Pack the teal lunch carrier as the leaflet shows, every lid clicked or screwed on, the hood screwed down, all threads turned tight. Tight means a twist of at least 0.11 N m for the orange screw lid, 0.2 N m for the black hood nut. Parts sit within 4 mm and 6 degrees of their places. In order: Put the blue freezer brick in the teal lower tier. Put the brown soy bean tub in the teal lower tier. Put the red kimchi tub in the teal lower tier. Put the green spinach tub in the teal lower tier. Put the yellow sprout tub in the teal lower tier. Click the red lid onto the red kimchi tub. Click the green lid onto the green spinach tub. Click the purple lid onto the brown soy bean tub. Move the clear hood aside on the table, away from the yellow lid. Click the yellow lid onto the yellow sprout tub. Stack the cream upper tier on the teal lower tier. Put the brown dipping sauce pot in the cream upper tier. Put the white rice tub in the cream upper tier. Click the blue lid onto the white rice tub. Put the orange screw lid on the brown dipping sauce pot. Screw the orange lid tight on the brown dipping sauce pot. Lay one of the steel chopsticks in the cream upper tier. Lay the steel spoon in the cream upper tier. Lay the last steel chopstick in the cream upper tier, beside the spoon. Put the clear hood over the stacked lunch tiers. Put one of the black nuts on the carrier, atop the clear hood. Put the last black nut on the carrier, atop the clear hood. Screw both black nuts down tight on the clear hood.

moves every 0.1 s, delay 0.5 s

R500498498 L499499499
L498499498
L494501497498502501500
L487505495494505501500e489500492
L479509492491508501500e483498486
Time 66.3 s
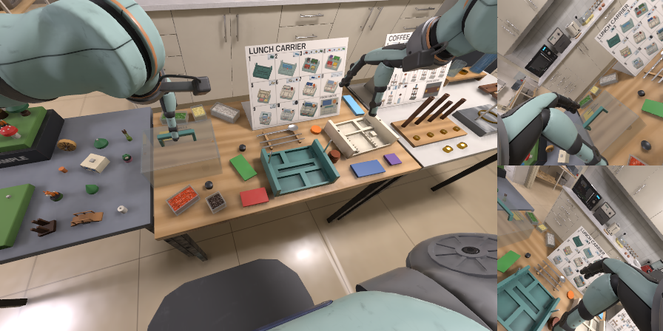C556 R558556333500600500473500596080t513490603i518589604m503590605e613500255 L463566323500600500527500404081t513510603i518411604m503410605e398531278

L472511489489511501500e477498480
L465513486487514501500e474498475
L461513484487517499500e471499469
L460511482489519496500e470499463
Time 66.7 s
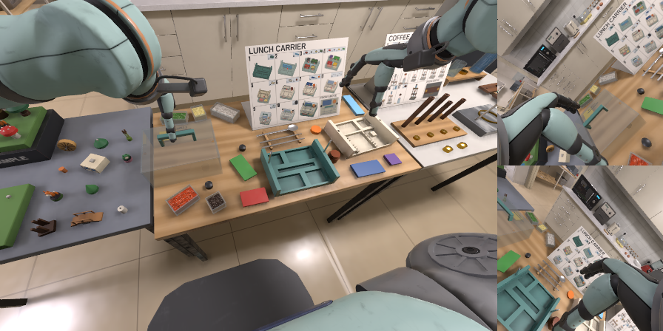C556 R558556333500600500473500596080t513490603i518589604m503590605e612500254 L461567323499600497525498403081t513510603i518411604m503410605e397532277

L459510480491520494500e470498457
L458507481495520493500e474497455
L459505482500519492500e477496452
R500499499 L461502484505518492500e483494452
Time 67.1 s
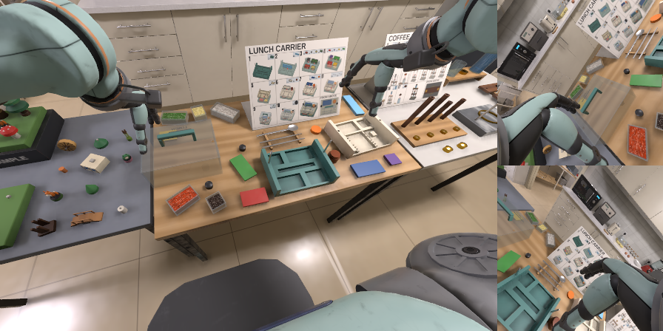C556 R558556332500600500473500596080t513490603i518589604m503590605e613500254 L448573317495598480506480402081t513510603i518411604m503410605e388530269

L463500486509516493500e487495453
L465498488511513495500e491495455
L467496490512510498500e495494460
L472495492512508500500e498496468
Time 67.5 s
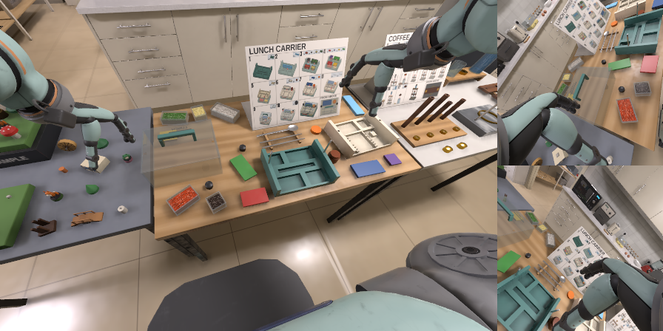C556 R558556333500600500473500596080t513490603i518589604m503590605e613501254 L430577310497596471475472407081t513510603i518411604m503410605e375530250

L478495494510506501500e500495476
L484496495507503501500
L491497497504501501500
hold
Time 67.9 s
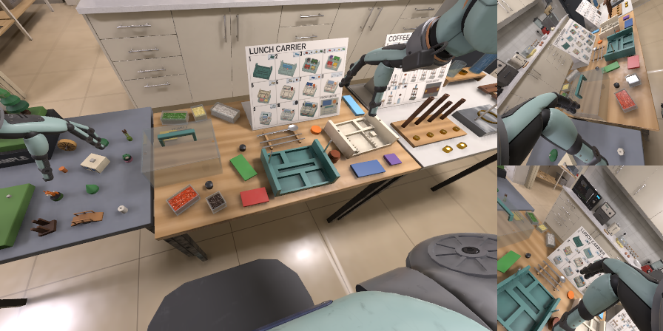C556 R558556333500600500473500596080t513490603i518589604m503590605e613500255 L414578305501599486453488413081t513510603i518411604m503410605e368527229

hold
hold
hold
hold
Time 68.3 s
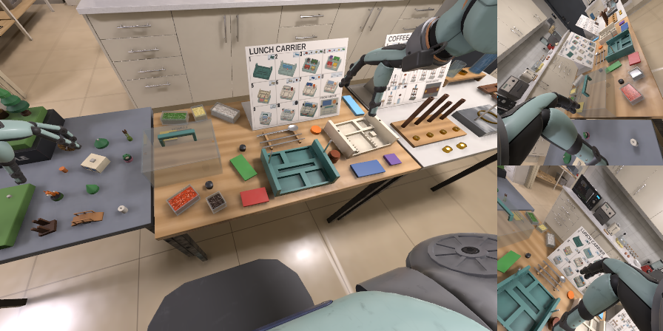C556 R558556333500600500473500596080t513490603i518589604m503590605e613501255 L405576303500600499447499415081t513510603i518411604m503410605e368525217

L501497498
hold
hold
hold
R501498500500501501500
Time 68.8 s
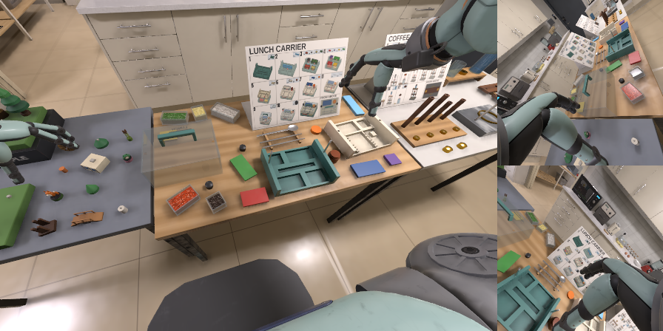C556 R558556333500600500473500596080t513490603i518589604m503590605e613501255 L405576303500600500447500415081t513510603i518411604m503410605e368525216

R505498505499505503500e505507505
R512500513498510506500e511517511
R519503522496517509500e515526519
R523508530494523512500e516534527
R523517537491527513500e513542537
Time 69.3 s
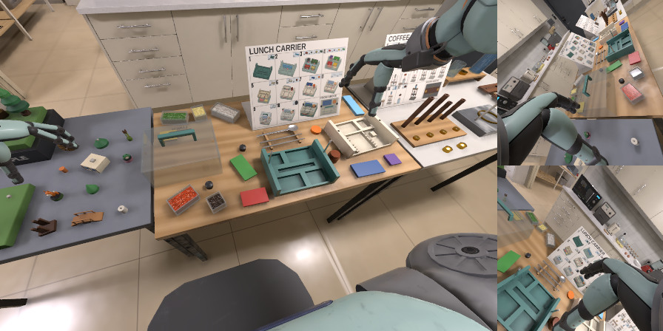C556 R558556333500600500473500596080t513490603i518589604m503590605e613501255 L405576303500600500447499415081t513510603i518411604m503410605e368525216

R519528542488531511500e506547547
R510537544487532508500e496547554
R499542544487532503500e483545560
R488543542488531497500e471538562
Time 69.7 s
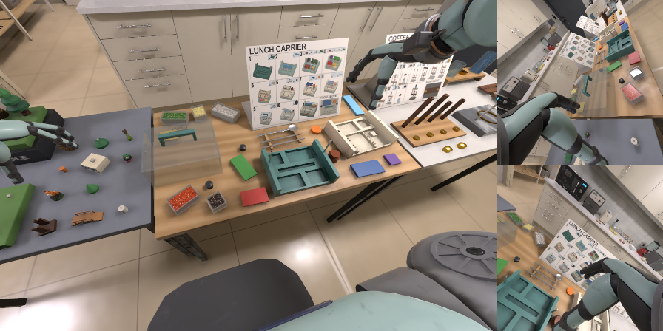C556 R564557341488599496493503600080t513490603i518589604m503590605e617507260 L405576303500600500447500415081t513510603i518411604m503410605e368525216

R479538539492528491500e459529560
R474528534496525486500e452518553
R472517528501521483500e449510545
R473505523505517482500
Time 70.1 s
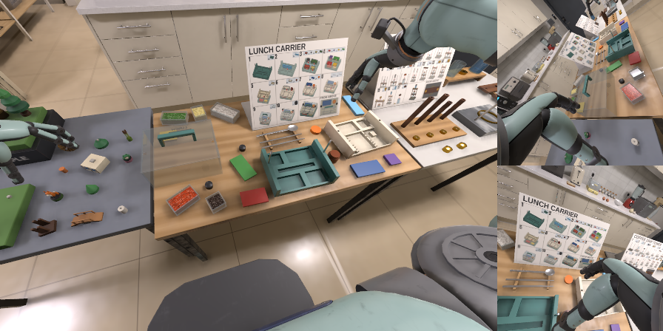C556 R570571359468594488536524590080t513490603i518589604m503590605e619526279 L405576303500600500447499415081t513510603i518411604m503410605e367525216

R478499518507512484500
R484495512507508488500
R490495506505505493500
R497497502503502497500
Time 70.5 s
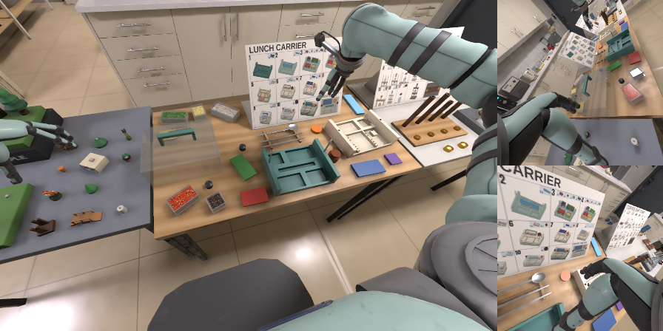C556 R561586375476596487572526565080t513490603i518589604m503590605e604539303 L405576303500600499447499415081t513510603i518411604m503410605e368525215

hold
R501499499
hold
hold
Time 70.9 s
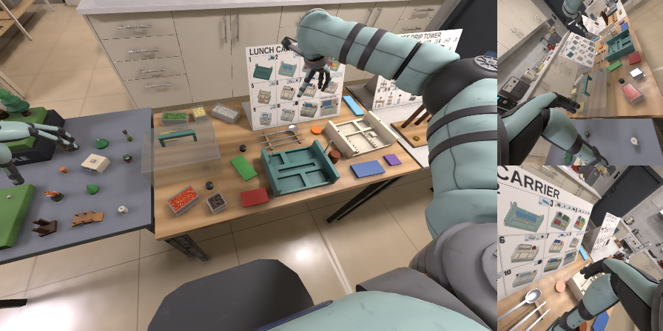C556 R554587384495600497585505553080t513490603i518589604m503590605e587540315 L405576303500600500447499415081t513510603i518411604m503410605e368525215

hold
R500498498
R501497497
R501497498
hold
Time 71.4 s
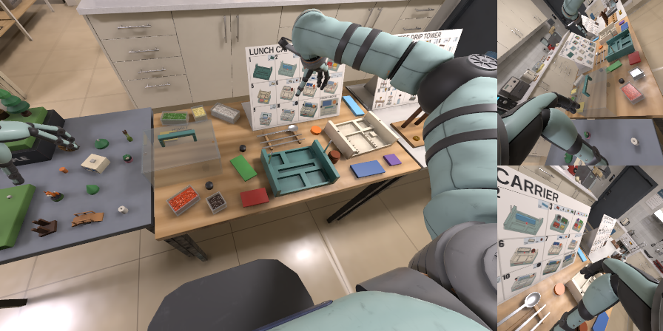C556 R553587384497600499585503552080t513490603i518589604m503590605e585540316 L405576303500600500447499415081t513510603i518411604m503410605e368525215

hold
B500498500
B501491500
B501481500
B501471500
B502462500
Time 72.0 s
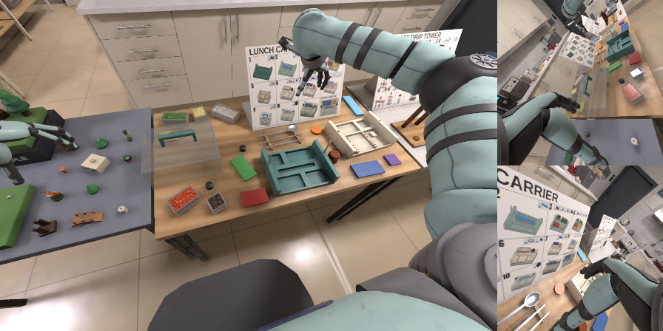C556 R553586384497600499585503552080t513490603i518589604m503590605e585540316 L405576303500600500447499415081t513510603i518411604m503410605e368525215

B503453500
B503446500
B504442500
B504438500
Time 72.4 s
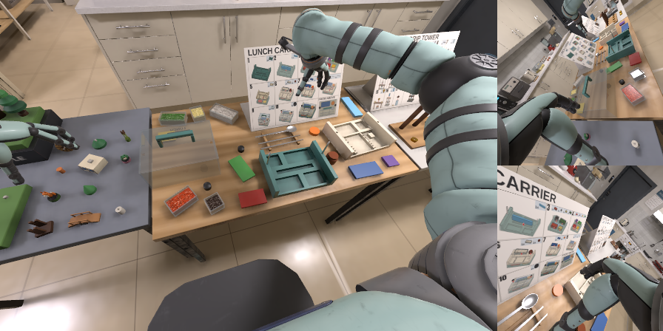C556 R554586384497600499585503552080t513490603i518589604m503590605e587540317 L405577303500600500447500415081t513510603i518411604m503410605e370525216

B504435500
B504433500
B504434500
B504436500
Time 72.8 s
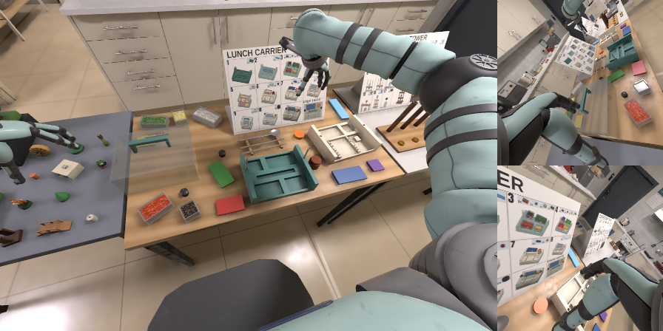C556 R554586384497600499585503552080t513490603i518589604m503590605e586540316 L405576303500600500446500416081t513510603i518411604m503410605e368525216

B503440500
B503445500
B503452500
B502460501
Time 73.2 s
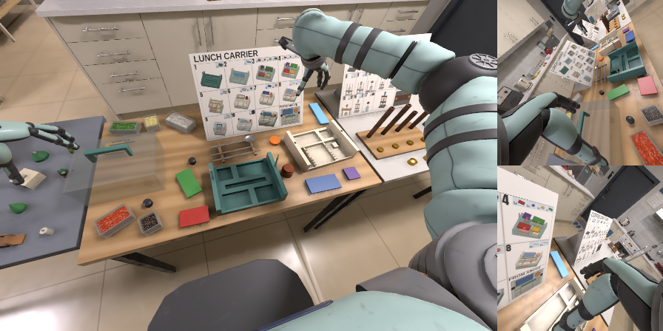C556 R553586384497600499585503552080t513490603i518589604m503590605e586540316 L405576303500600500447500415081t513510603i518411604m503410605e368525215

B502468500
B502477500
B501488500
hold
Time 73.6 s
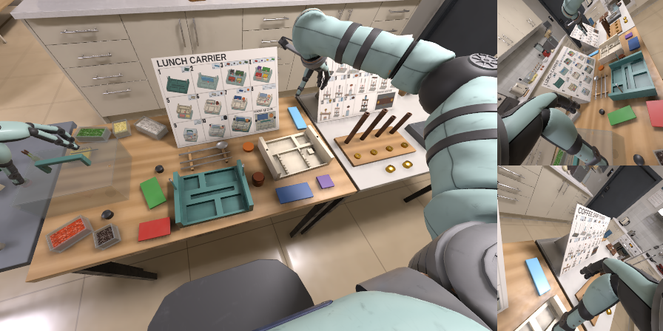C556 R553587384496600499585504552080t513490603i518589604m503590605e584540316 L405576303499600499447499415081t513510603i518411604m503410605e367525215

hold
hold
hold
hold
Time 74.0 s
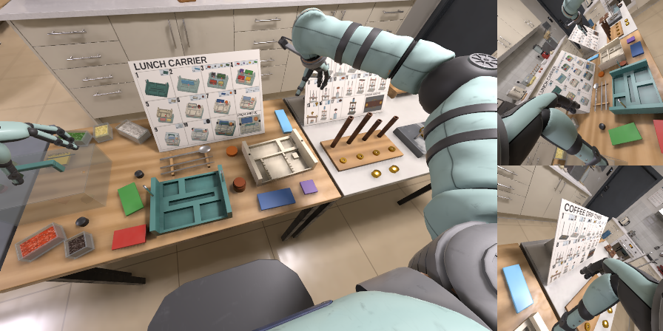C556 R552587384496600499585504552080t513490603i518589604m503590605e584540316 L404576303499600499447499415081t513510603i518411604m503410605e366525215

hold
R501505499e498505502 L501505500e498510503
R499514499e499513504 L499514500e496523505
R499522500499500500500e500518506 L499521500499500500500e496529505
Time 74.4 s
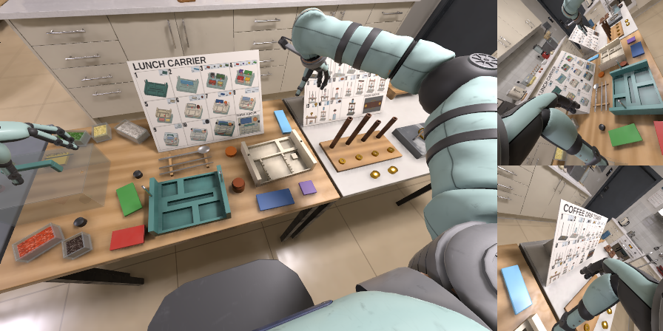C556 R553586384497600499585503552080t513490603i518589604m503590605e586540316 L405577303500600500447500415081t513510603i518411604m503410605e368525215

R500523501e501519506 L500523500e496531504
R501518500e503517505 L501519499e497528501
R501510498501500500500e504513504 L501511497501500500500e498523499
R502500496e503506503 Le499516499
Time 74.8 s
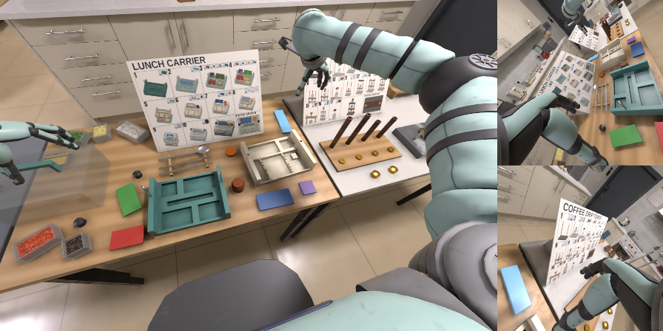C556 R553587384497600499585503552080t513490603i518589604m503590605e585540316 L405577303500600500447499415081t513510603i518411604m503410605e367526215

R501495497 L501497497
hold
hold
hold
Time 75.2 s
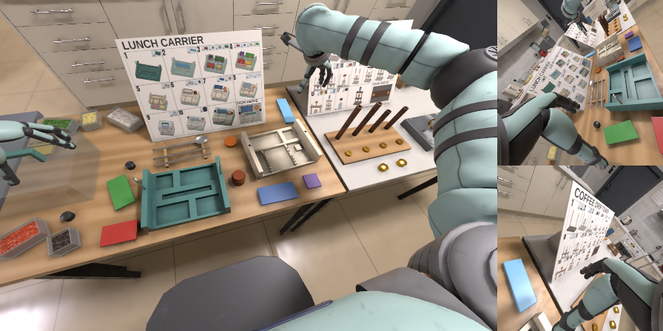C558 R555587379497600498585504552080t513490603i518589604m503590605e588537312 L406577298500600498446499416081t513510603i518411604m503410605e368528211

R500505502500502500500t500502501i500498501m500498500
R498511506500505500500t500505501i500495501m500495500
R497518509500507500500m500495500
R496523512500510500500t500505501m500499500
